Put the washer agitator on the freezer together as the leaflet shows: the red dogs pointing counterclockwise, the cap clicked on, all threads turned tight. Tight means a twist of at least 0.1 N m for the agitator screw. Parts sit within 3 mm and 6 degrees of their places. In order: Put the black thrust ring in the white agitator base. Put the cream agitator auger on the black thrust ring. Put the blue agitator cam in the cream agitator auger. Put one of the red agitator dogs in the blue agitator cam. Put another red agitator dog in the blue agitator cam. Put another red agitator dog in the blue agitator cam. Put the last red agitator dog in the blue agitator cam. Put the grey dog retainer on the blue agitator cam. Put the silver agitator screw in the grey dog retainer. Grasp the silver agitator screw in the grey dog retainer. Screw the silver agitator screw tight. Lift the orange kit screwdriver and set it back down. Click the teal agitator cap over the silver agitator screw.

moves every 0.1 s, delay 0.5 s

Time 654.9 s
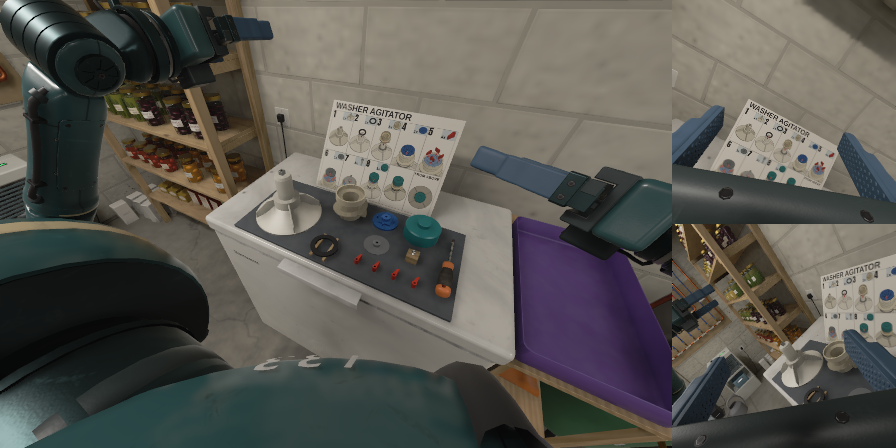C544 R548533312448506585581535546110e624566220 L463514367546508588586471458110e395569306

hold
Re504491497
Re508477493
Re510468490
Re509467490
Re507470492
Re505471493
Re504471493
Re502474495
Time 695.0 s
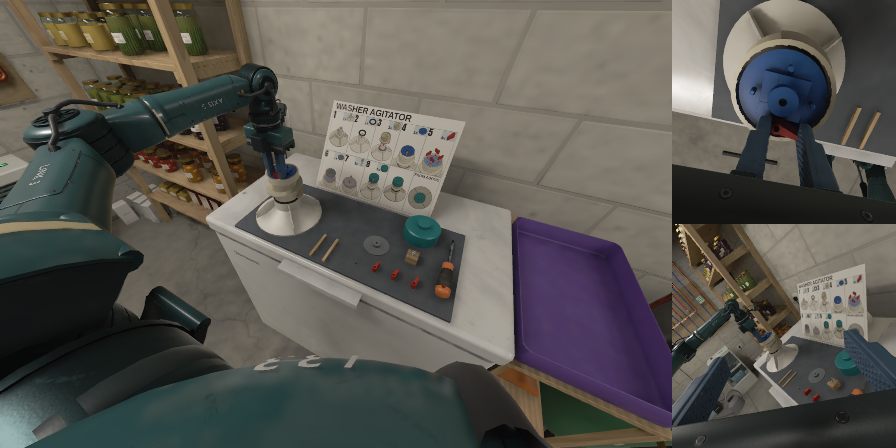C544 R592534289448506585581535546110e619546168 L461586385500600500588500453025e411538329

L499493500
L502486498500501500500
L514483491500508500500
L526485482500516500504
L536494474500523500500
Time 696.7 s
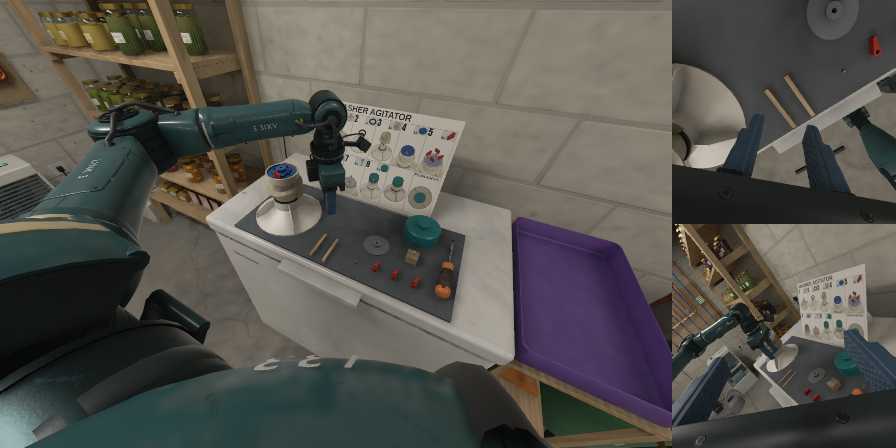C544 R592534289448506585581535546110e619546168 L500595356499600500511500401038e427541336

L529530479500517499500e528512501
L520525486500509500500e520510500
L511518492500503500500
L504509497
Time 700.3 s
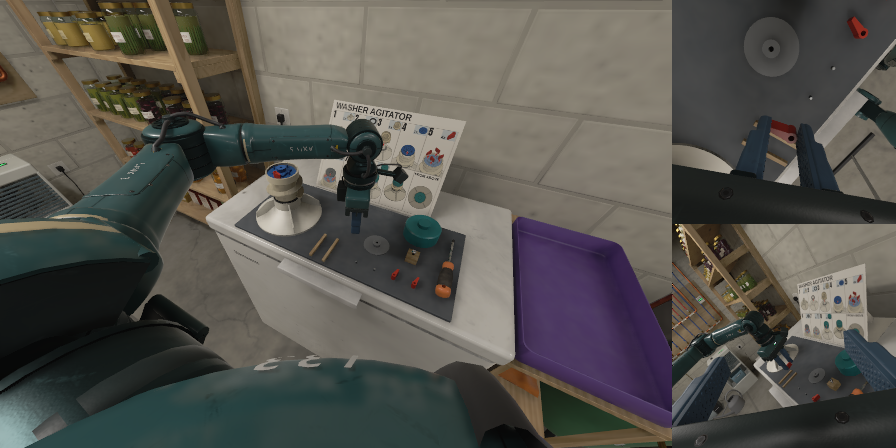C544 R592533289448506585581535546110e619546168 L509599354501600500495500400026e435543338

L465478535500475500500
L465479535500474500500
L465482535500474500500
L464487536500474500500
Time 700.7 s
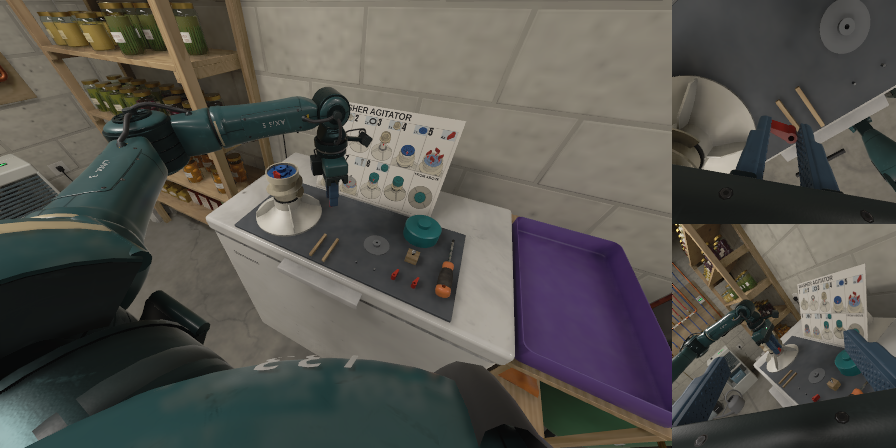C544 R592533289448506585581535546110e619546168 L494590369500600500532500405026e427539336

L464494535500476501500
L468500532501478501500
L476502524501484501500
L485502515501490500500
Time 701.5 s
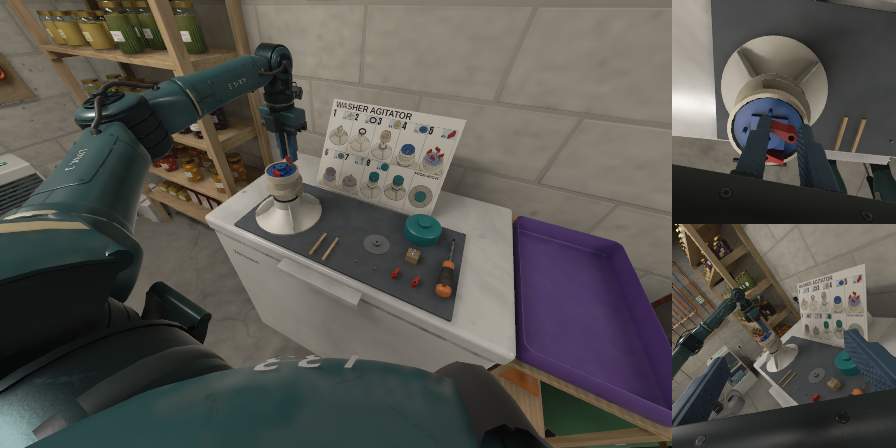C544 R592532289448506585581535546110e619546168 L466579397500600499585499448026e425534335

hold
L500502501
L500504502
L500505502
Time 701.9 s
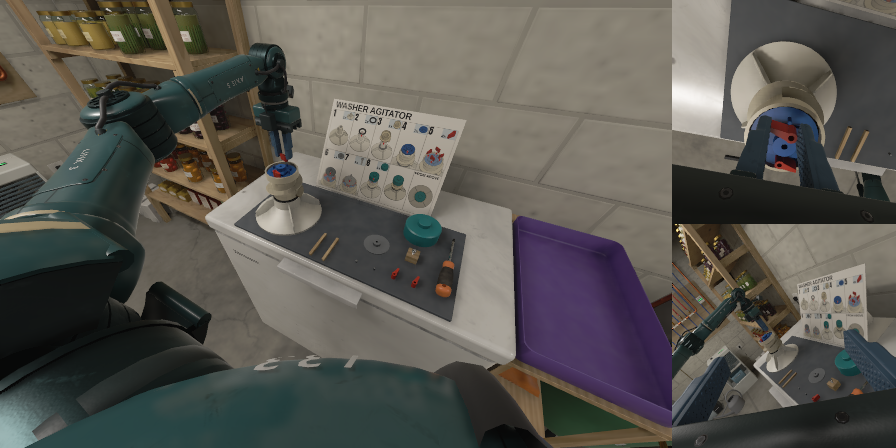C544 R592532289448506585581535546110e619546168 L464579399500600499587499452026e426534335

L500505501
L500505500
L500505500
L500505500
L500506500
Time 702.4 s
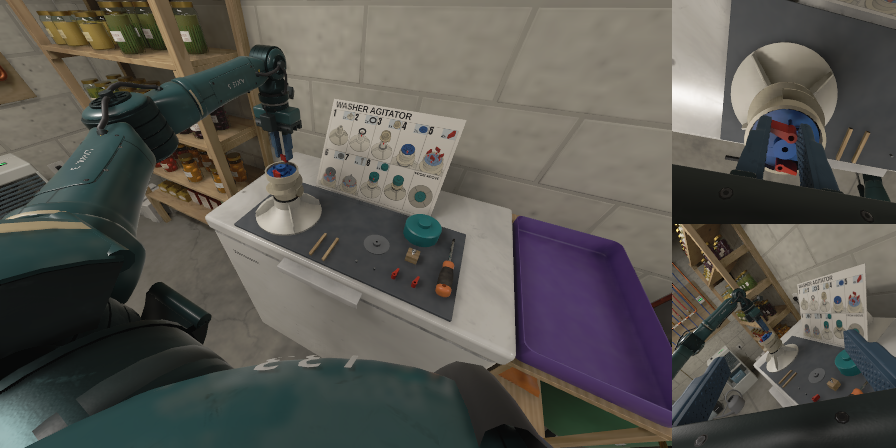C544 R592532289448506585581535546110e619546168 L464581400500600499587499451026e426534336

L500506500
L500505500
hold
hold
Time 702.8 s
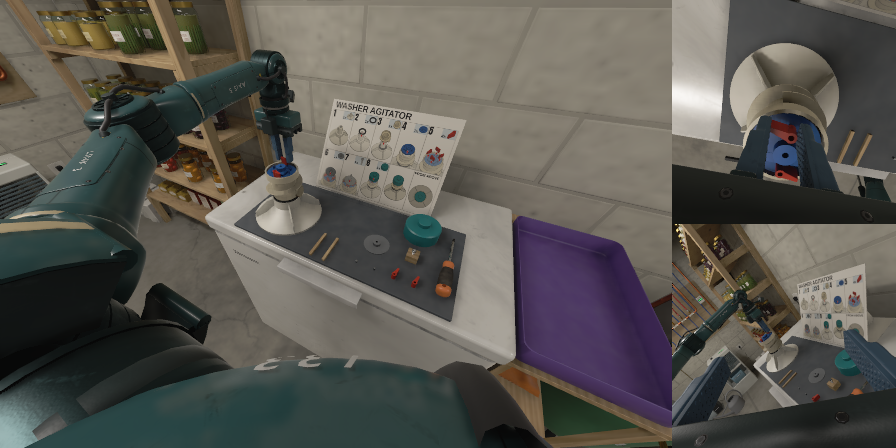C544 R592532289448506585581535546110e619546168 L464583400500600499587499451026e426535336

L500501500500500500510
L500501500500500500509
hold
hold
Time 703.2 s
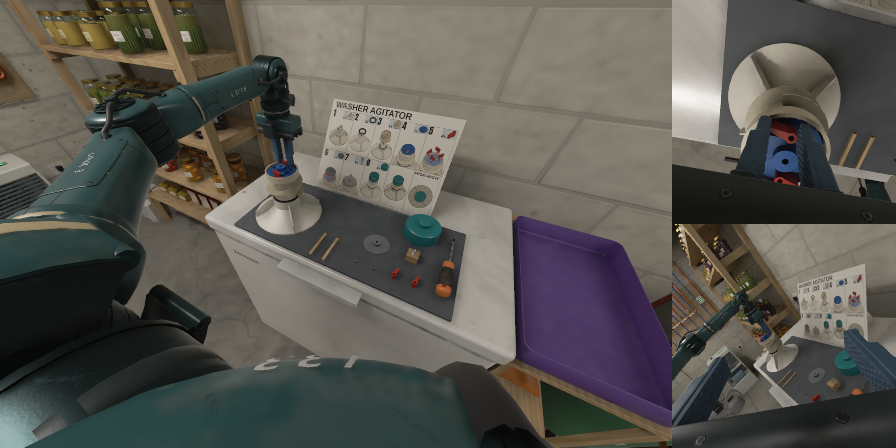C544 R592532289448506585581535546110e619546168 L464585400500600499587499451026e426536336

hold
L500495500
L500488500
L506484495500503500500
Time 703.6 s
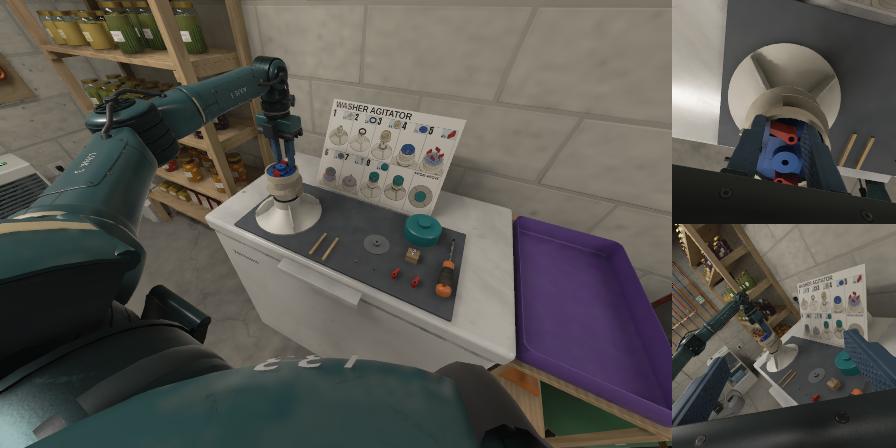C544 R592532289448506585581535546110e619546168 L464585400500600500587499451035e426536335

L514484487500508500500
L522488479500513500500
L528495474500517500504
L531503471500519500500
L532508471500519500500
L531511472500519500500e502501501
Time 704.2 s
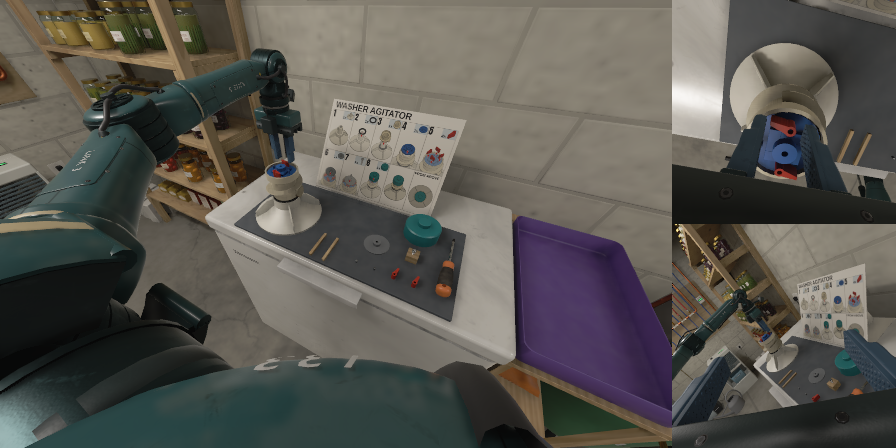C544 R592532289448506585581535546110e619546168 L465581399500600500587499450035e426535335

L530513472499519500500
L530514472499519500500
L530516473500519500500
L530516473500519500500
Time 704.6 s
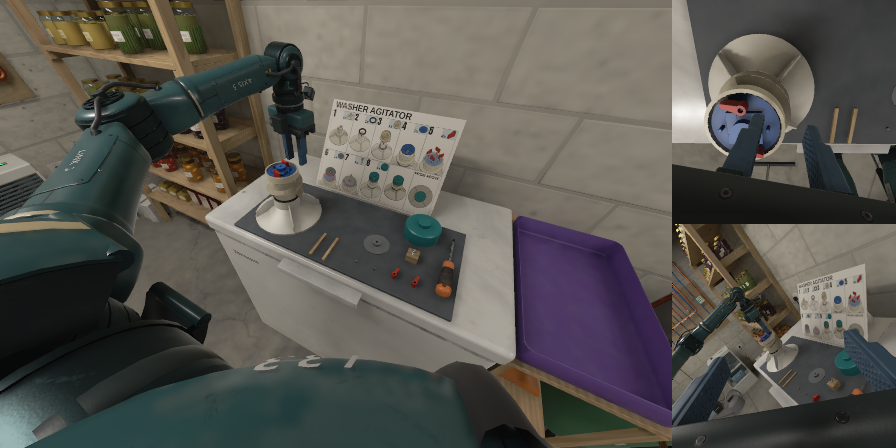C544 R592532289448506585581535546110e619546168 L478579387500600500571500429039e424535335

L530516473500519500500
L530516473500518500500
L530516472500518500500
L529517472500519500500
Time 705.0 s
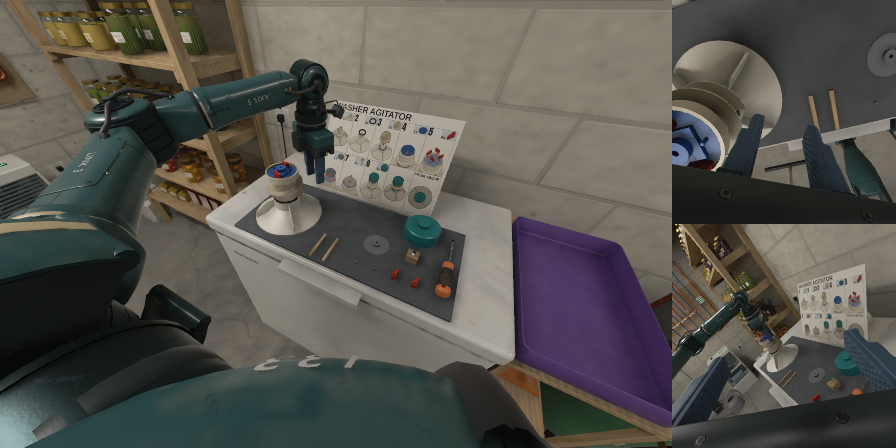C544 R592533289448506585581535546110e619546168 L490585375500600500548500413039e427537336

L530516473500519499500
L530516473500519500500
L530516472500519500500
L530516472500519500500
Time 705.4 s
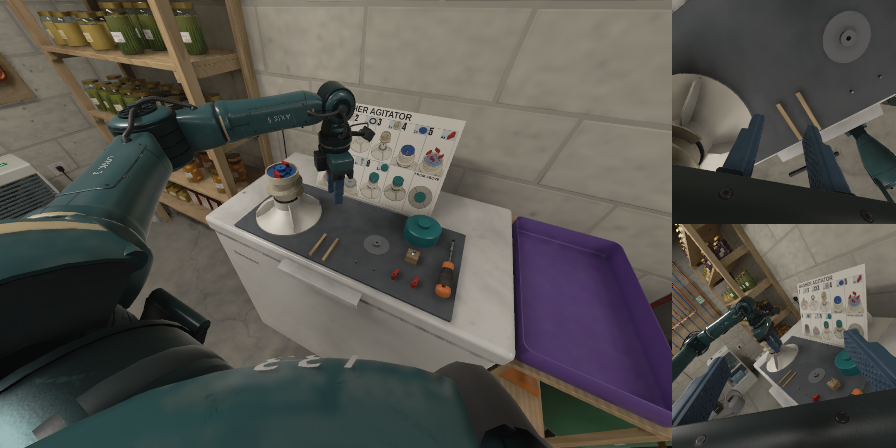C544 R592533289448506585581535546110e619546168 L503592364499600500523500403039e433540338

L530516472499519500500e528504502
L530517473500519500500
L529517474500519500500
L526520475500516500500
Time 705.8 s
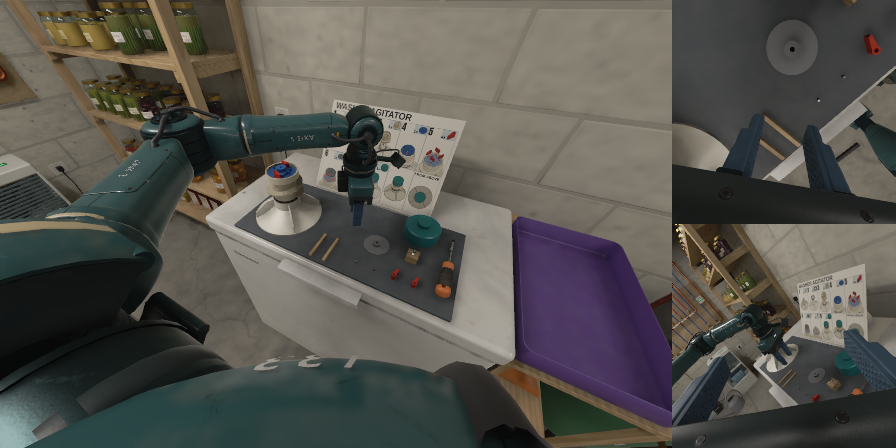C544 R592533289448506585581535546110e619546168 L514598353500600500499500400039e440542339

L523523479500511499500
L517523484500507499500
L512518490
L506512494
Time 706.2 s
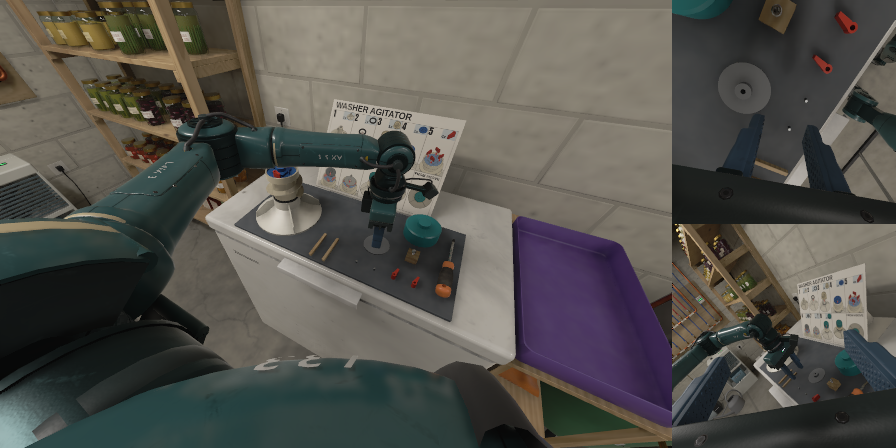C544 R592533289448506585581535546110e619546168 L528605340499600500468500405039e454545340

hold
hold
hold
L500506500500501500500
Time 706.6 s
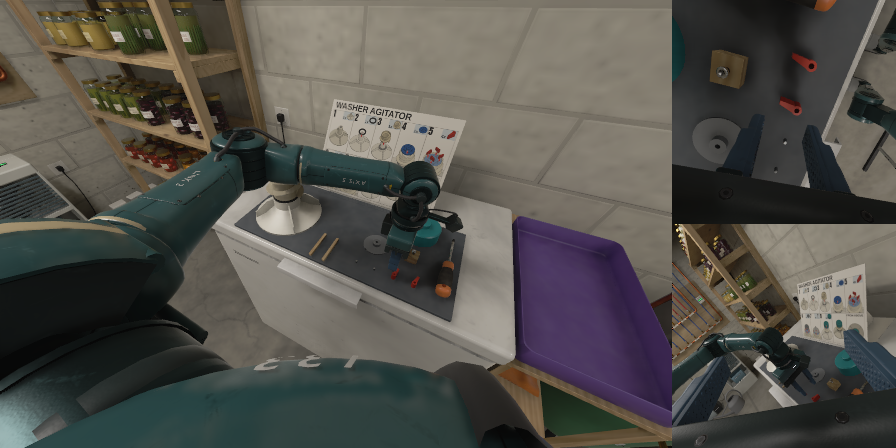C544 R592533289448506585581535546110e619546168 L536614332500600500454500411039e462550338

L500512500500502500500
L499515500500502501500
L499513500
L500508500
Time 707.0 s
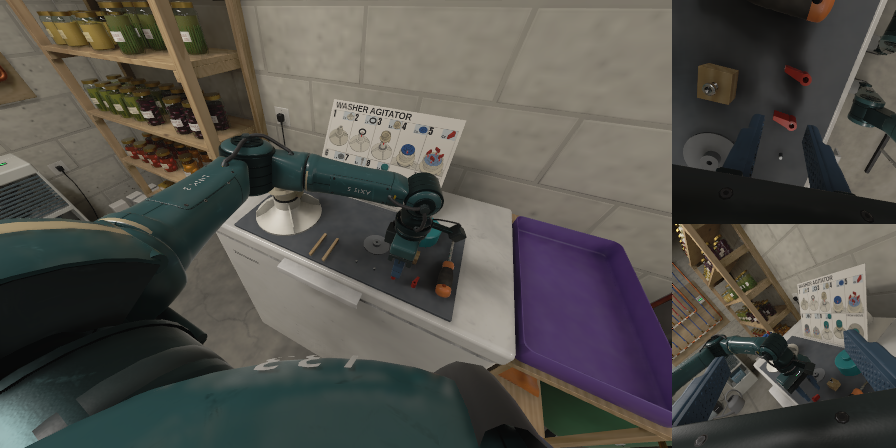C544 R592533289448506585581535546110e619546168 L537616331500600500454500411039e463551338

L500503500
hold
L500500500500500500481
hold
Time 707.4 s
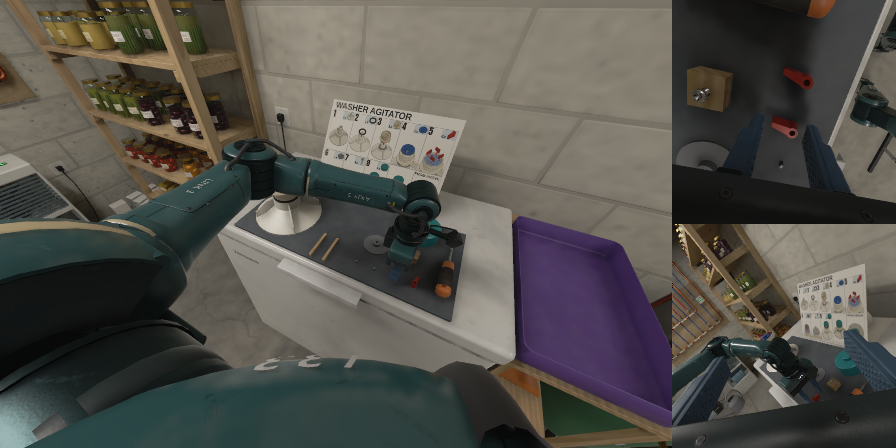C544 R592533289448506585581535546110e619546168 L537621331500600500452500412039e463553338

hold
hold
hold
hold
L500500500500500500491
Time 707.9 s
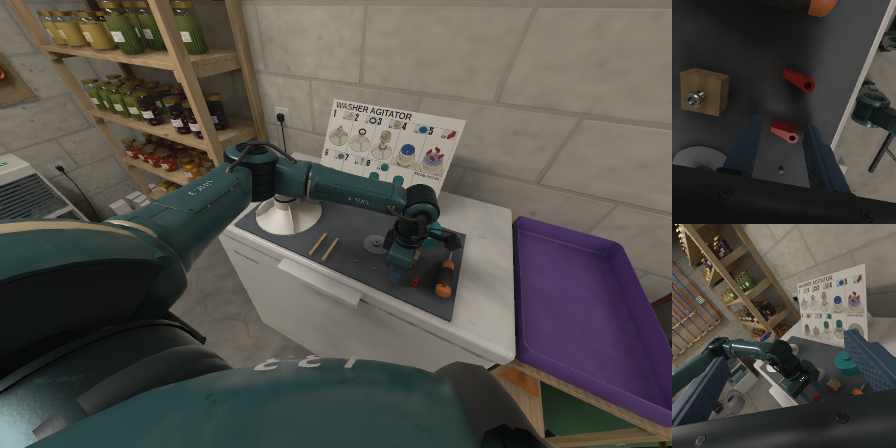C544 R592533289448506585581535546110e619546168 L537622331500600500452500412039e464554338

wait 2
L500493500
L500484500
L498471502
L493462506
L481464517
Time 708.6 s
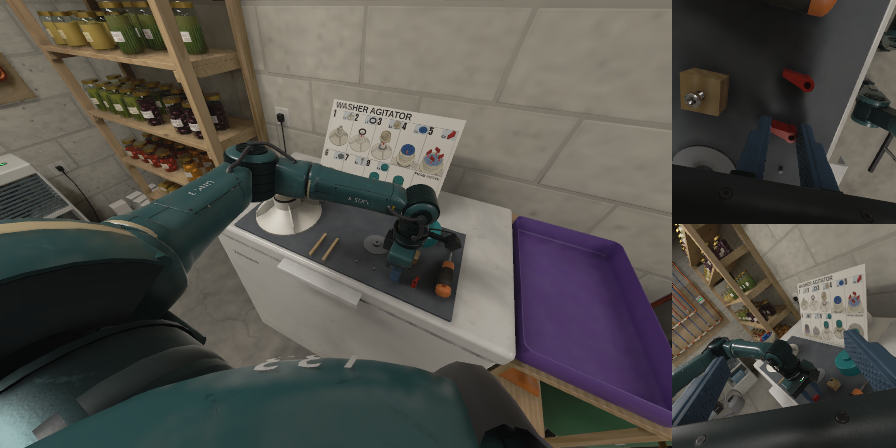C544 R592533289448506585581535546110e619546168 L537622331500600500452500412026e464554338

L469473527499500500500
L463478532
L461479532
L462478533
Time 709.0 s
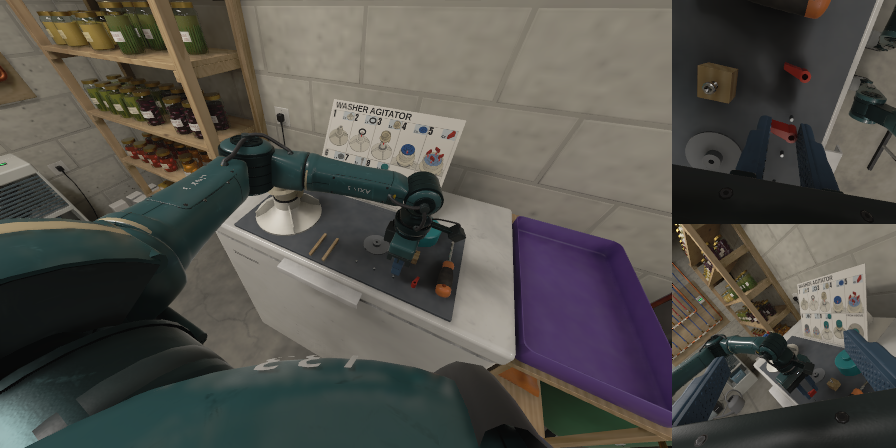C544 R592533289448506585581535546110e619546168 L536611332500600501452500412026e461548339

L462478533
L462478534
L462478533
L462478533
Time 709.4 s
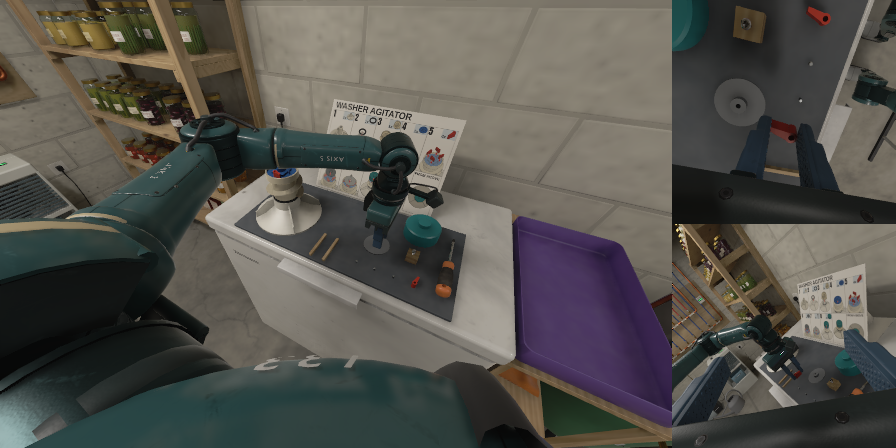C544 R592533289448506585581535546110e619546168 L524602342500600500452500412026e451544340

L463478533e477488493
L462478533500499500500
L462479533
L461483533
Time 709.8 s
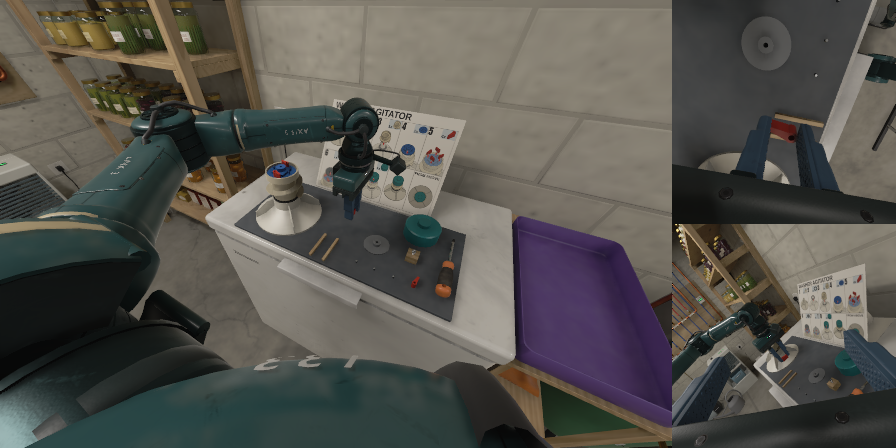C544 R592533289448506585581535546110e619546168 L506592358500600500452500412026e433539338

L461487534
L462493533
L465498530
L474502523
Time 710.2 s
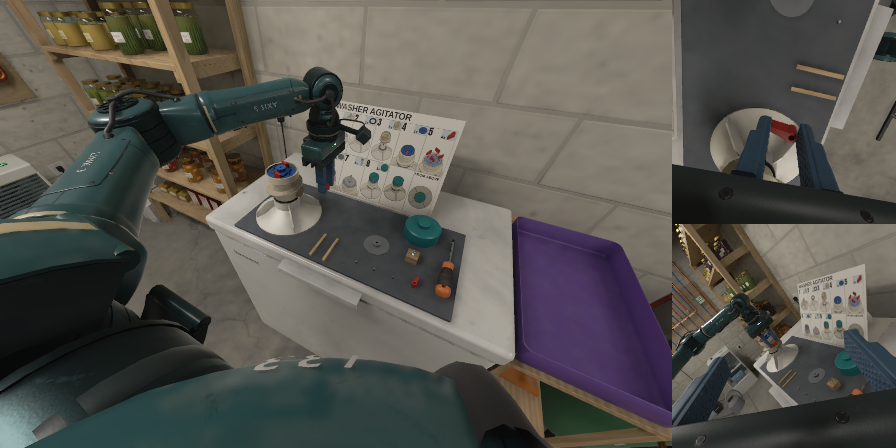C544 R592533289448506585581535546110e619546168 L490583373500600500452500412026e425535335

L483502515
L492501507
hold
hold
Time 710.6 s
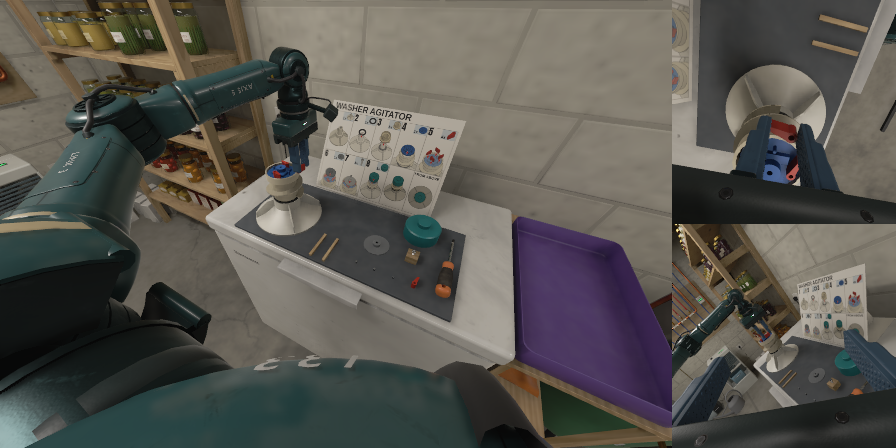C544 R592533289448506585581535546110e619546168 L474579386500600500452500412026e421535334

hold
L500501500
L501503500
L501505499500501500500
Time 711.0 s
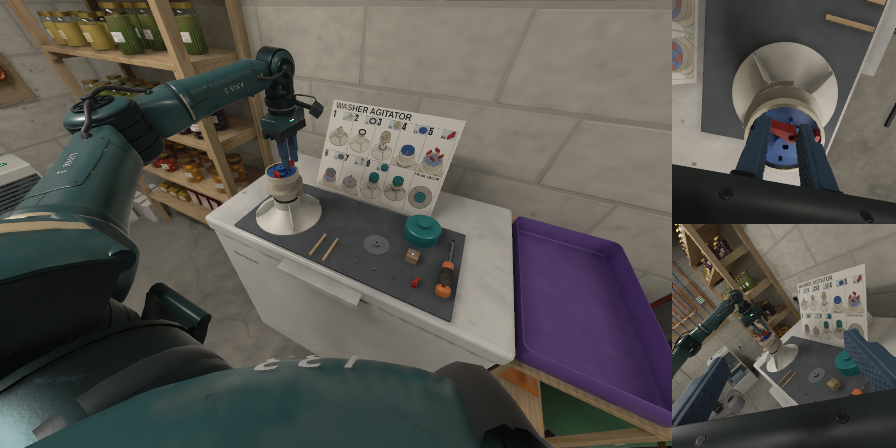C544 R592533289448506585581535546110e619546168 L470580390500600500452500412026e421535334

L501505499
L500505500
L500506500
L499506500
L499506500
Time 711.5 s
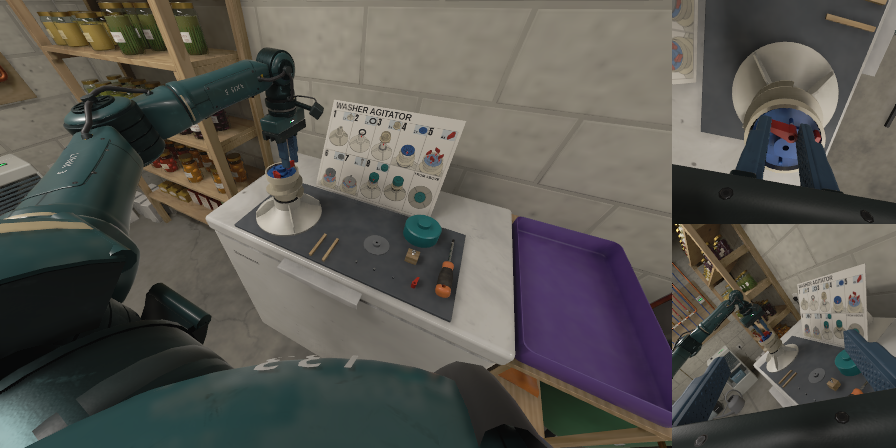C544 R592533289448506585581535546110e619546168 L470581390500600500452500412026e421535334

L500506500
L500505500
L500503500
L500502500
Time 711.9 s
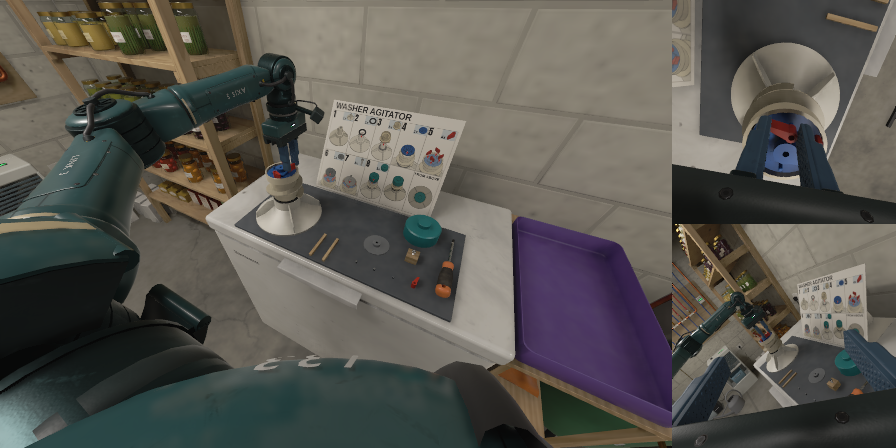C544 R592533289448506585581535546110e619546168 L470583390500600500452500412026e421536334

hold
hold
L500501500500500500510
L500501500500500500509
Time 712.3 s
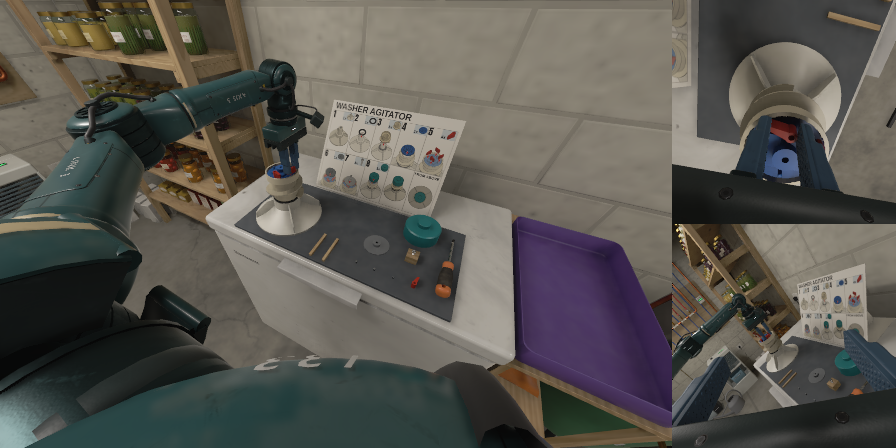C544 R592533289448506585581535546110e619546168 L470585390500600500452500412026e421537333

hold
hold
L500496500
L500489500
L506484495
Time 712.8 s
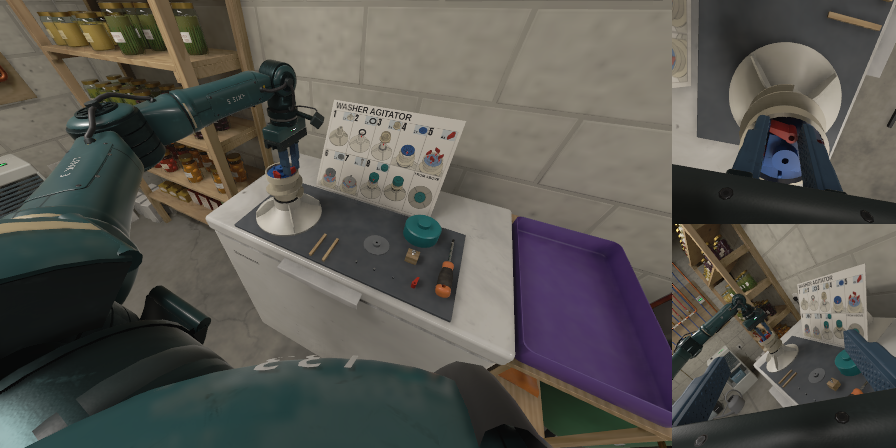C544 R592533289448506585581535546110e619546168 L470585390500600500452500412036e421537333

L517483487
L528488477
L537496471
L540505468500500500504e510498504
L541512467
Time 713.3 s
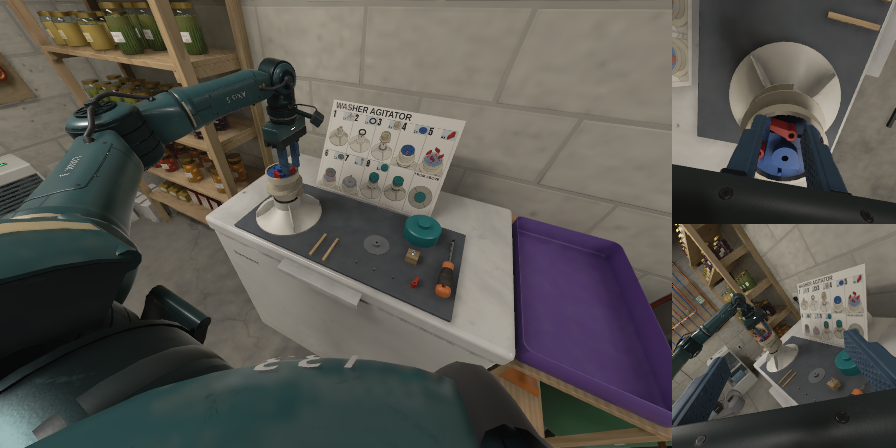C544 R592533289448506585581535546110e619546168 L470583390500600500452500412035e421536333

L540515467500499500500
L539518468
L539519469
L539520469
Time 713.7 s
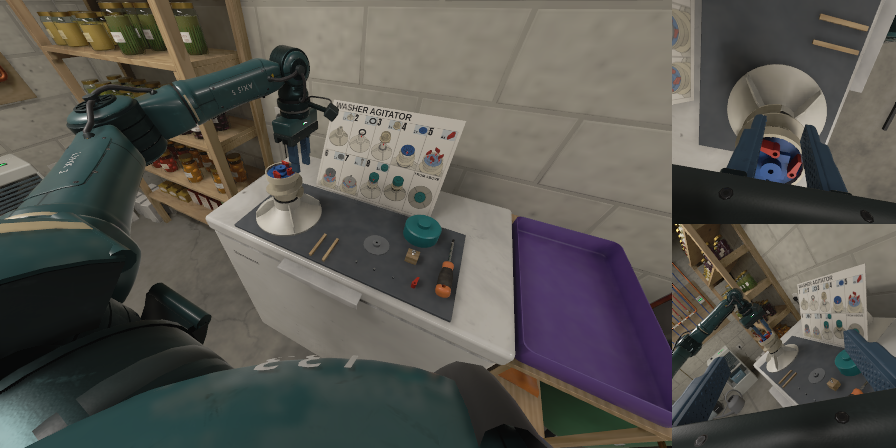C544 R592533289448506585581535546110e619546168 L483579380500600501452500412035e424535335

L539520468
L539519468
L539519468500499499500
L539519469e533505504
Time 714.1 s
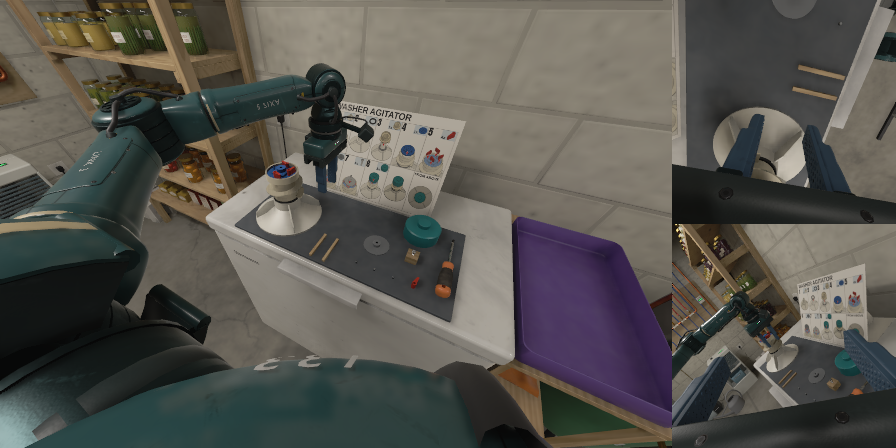C544 R592533289448506585581535546110e619546168 L499586366500600501453500412039e431537337

L539520469
L539519469
L539519468500499500500
L538520468
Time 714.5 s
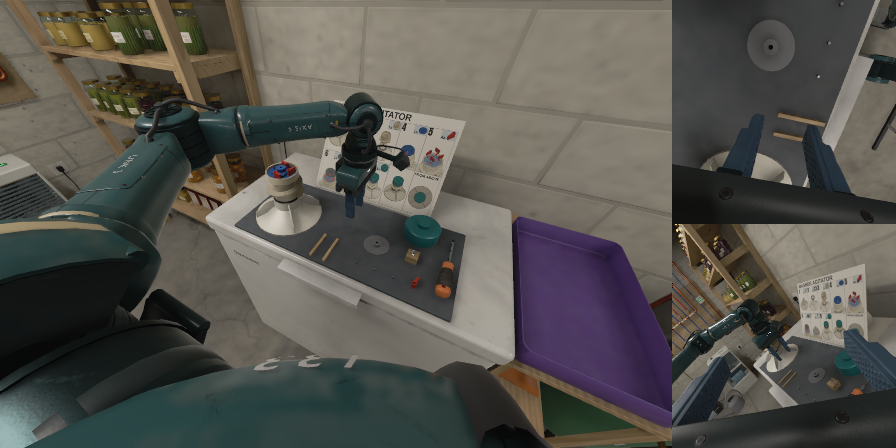C544 R592533289448506585581535546110e619546168 L515594352500600500453500412039e443541339

L536522471
L531526475
L523525481
L514521488
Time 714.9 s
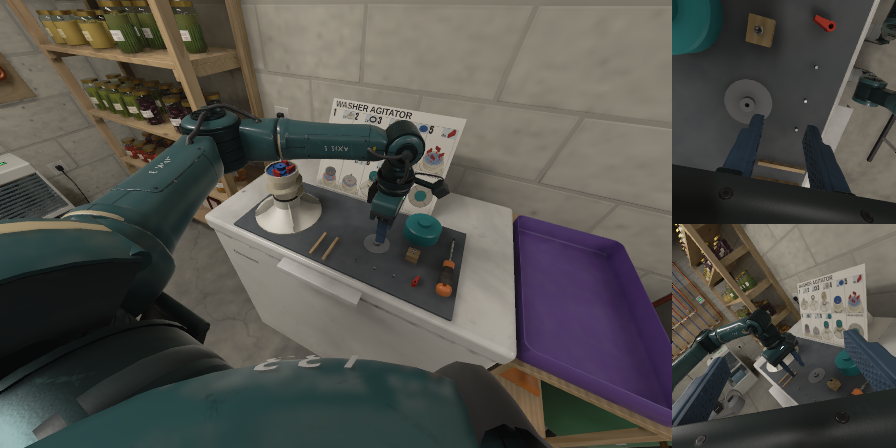C544 R592532289448506585581535546110e619546168 L532601339500600500453500412039e459543340

L507513495
hold
hold
hold
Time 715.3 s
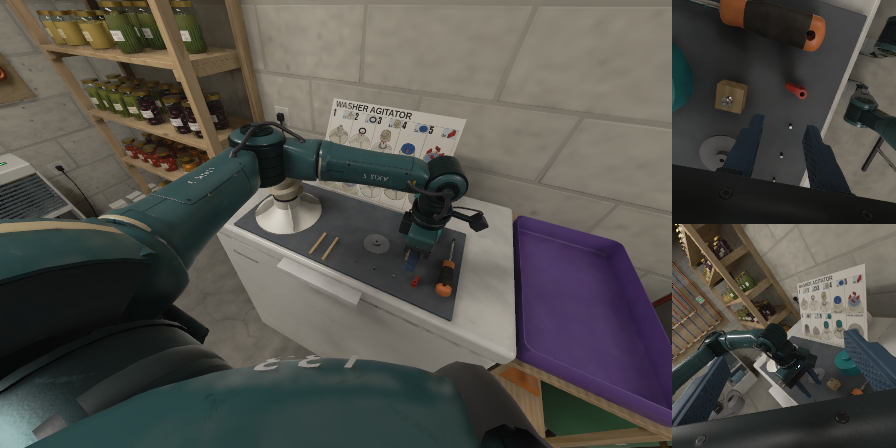C544 R592532289448506585581535546110e619546168 L546611327499600500454500411039e473548337

hold
L500506500500501500500
L500513499500503500500
L499516499
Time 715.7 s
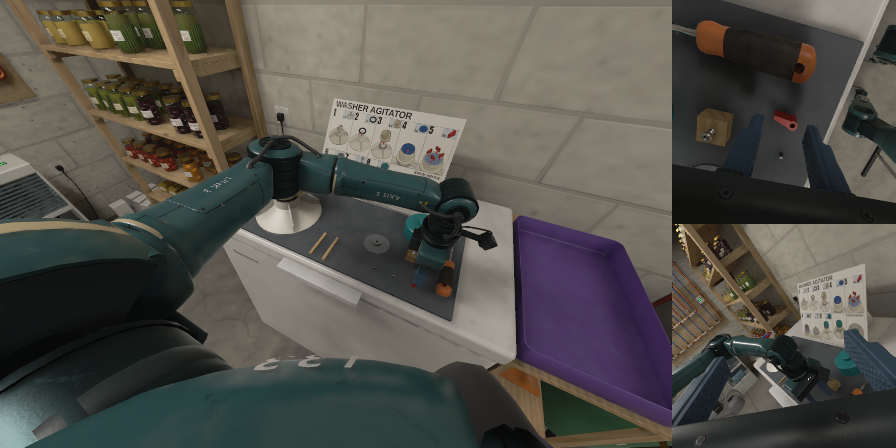C544 R592532289448506585581535546110e619546168 L548616325500600500454500411039e475550336

L499513500
L500508500
hold
hold
L500500500500500500481
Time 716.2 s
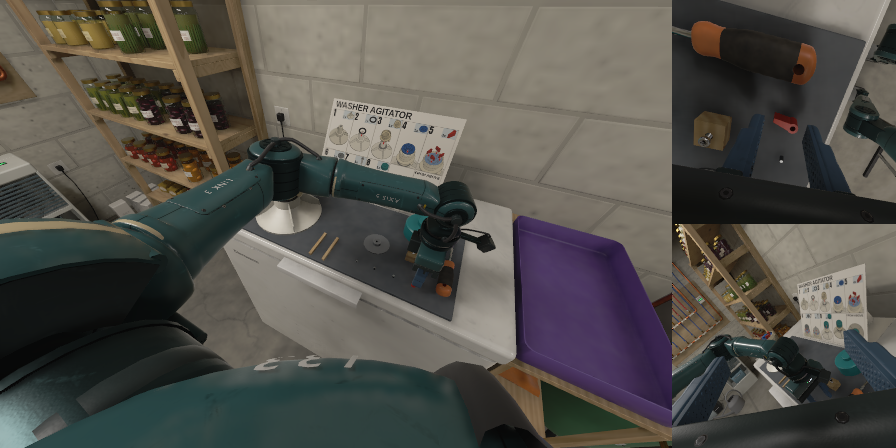C544 R592532289448506585581535546110e619546168 L548618325500600500452500412039e475551335

hold
hold
hold
hold
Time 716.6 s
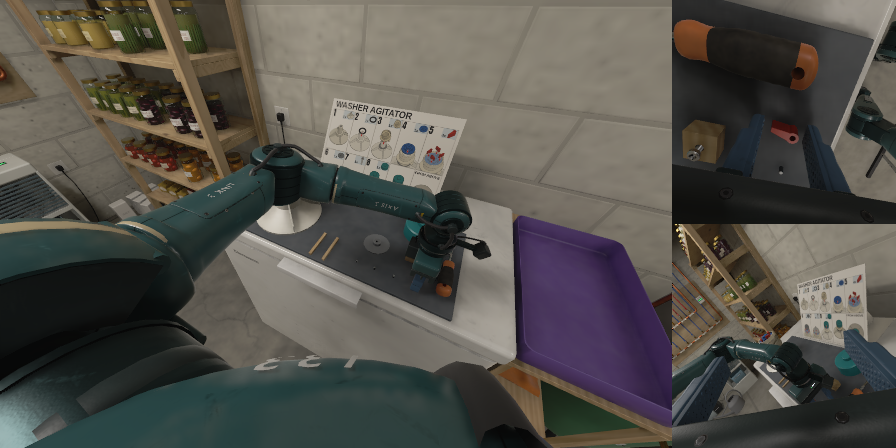C544 R592532289448506585581535546110e619546168 L548622325500600500452500412039e475553335

L500500501500500500491
hold
hold
L500493501
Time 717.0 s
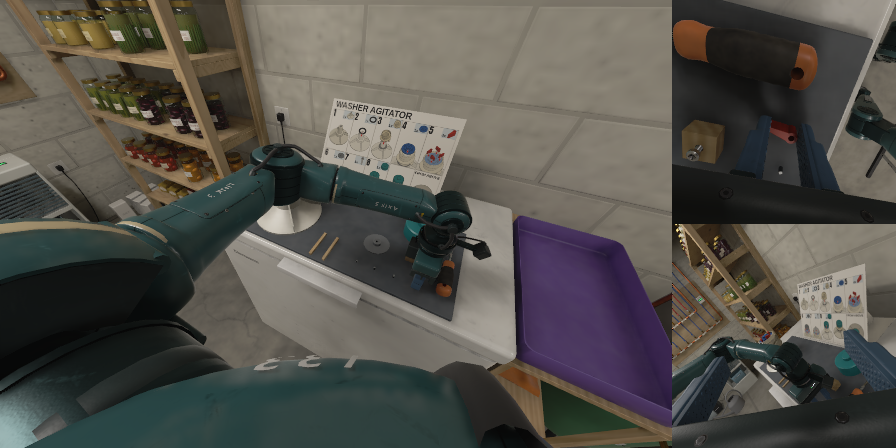C544 R592532289448506585581535546110e619546168 L548622325500600500452500412026e475553335

L499484501
L497471502500498500500
L493463504500493500500
L480467515500480500500
L466477525499466500500
L458483530499459500500
L457483531500459500500
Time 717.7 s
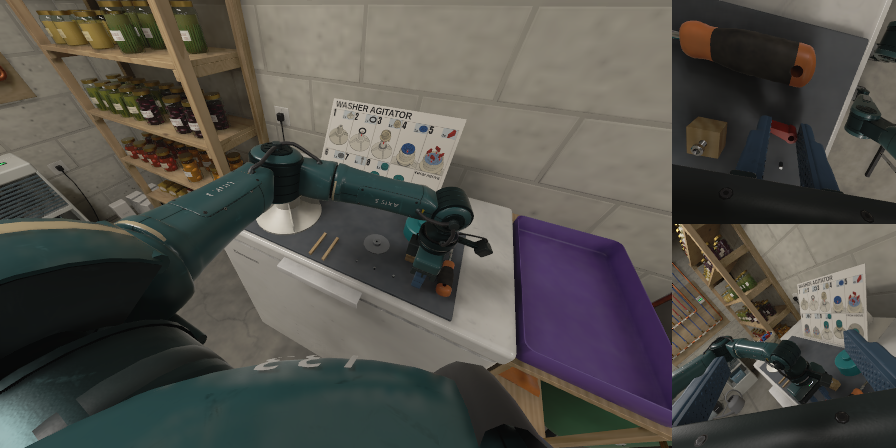C544 R592532289448506585581535546110e619546168 L548617325500600500452500412026e474550336

L458483531500459500500
L457483531500458500500
L457484531500458500500
L457483531500458500500
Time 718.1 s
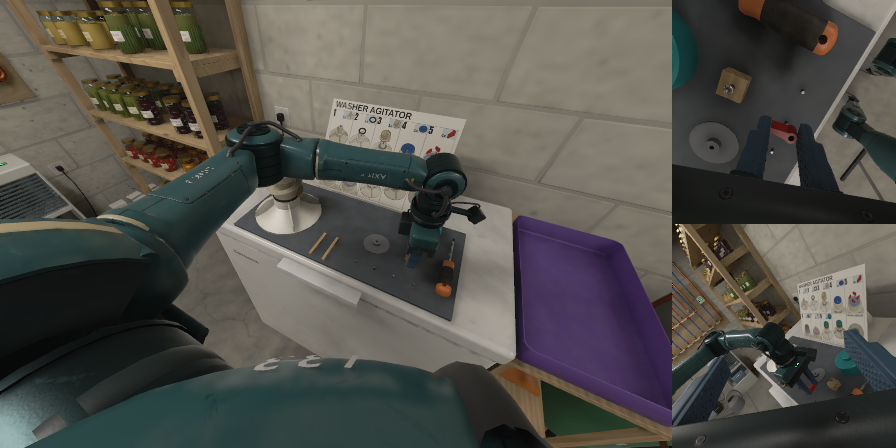C544 R592532289448506585581535546110e619546168 L538605333500600500485500401026e460545339

L458483531500459501500
L458483531500459500500
L458483531500459500500e469490491
L457483531500458500500
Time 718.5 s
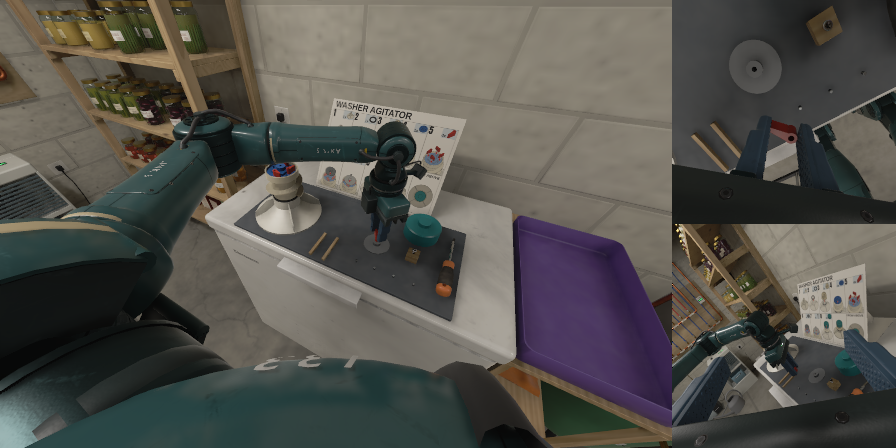C544 R592532289448506585581535546110e619546168 L520598346501600500544500410026e442542339

L457483530500458501500
L458483530500459500500
L458483531500459500500
L457484531500458500500
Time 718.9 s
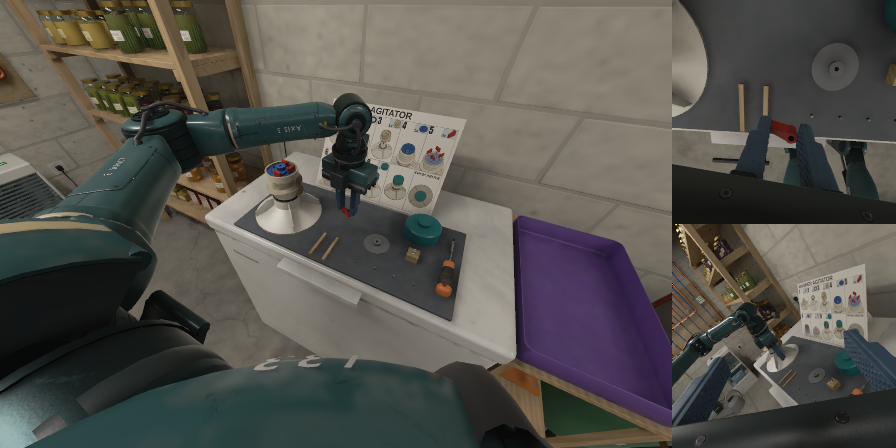C544 R592532289448506585581535546110e619546168 L502591359501600500588499452026e428539336

L457487531500458500500
L457490531500459500500
L459495530500461501500
L462499528500464501500
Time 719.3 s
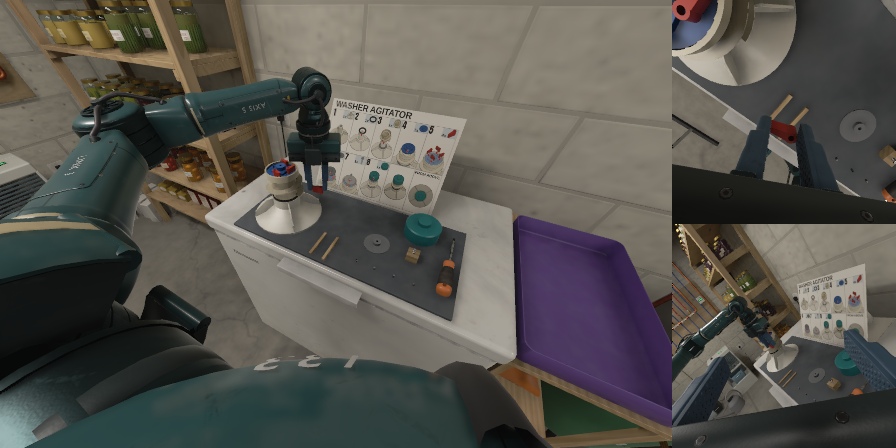C544 R592532289448506585581535546110e619546168 L487584370500600500600500503026e421536334

L472502521500473500500
L482502514500483500500
L491501507501492501500
hold
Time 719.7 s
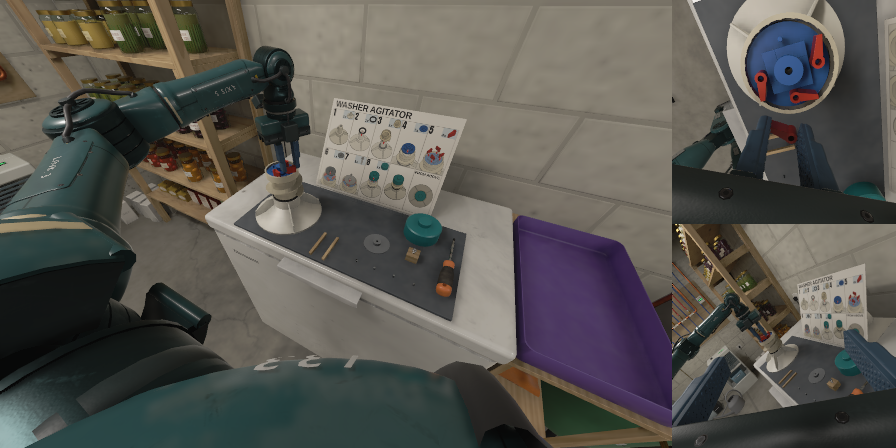C544 R592532289448506585581535546110e619546168 L467578385501600500575500566026e416535331

hold
hold
L500501500
L499503500500501500500
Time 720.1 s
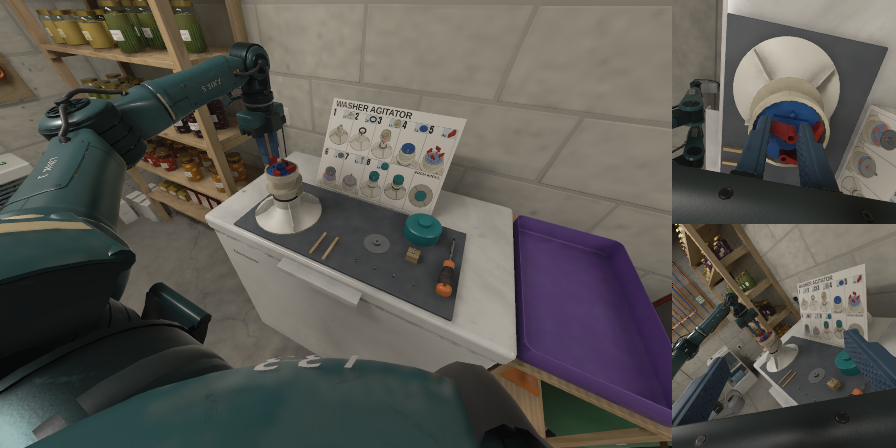C544 R592532289448506585581535546110e619546168 L456578394500600499548500588026e416535331

L498505500500502500500
L498505500
L499505500
L499505500
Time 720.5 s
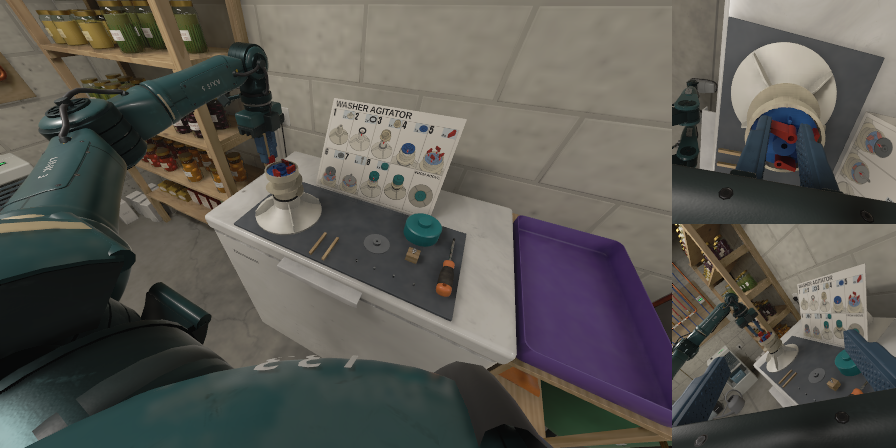C544 R592532289448506585581535546110e619546168 L456578394500600500548500588026e416535331

L500506500
L500506500
L500506500
L500505500
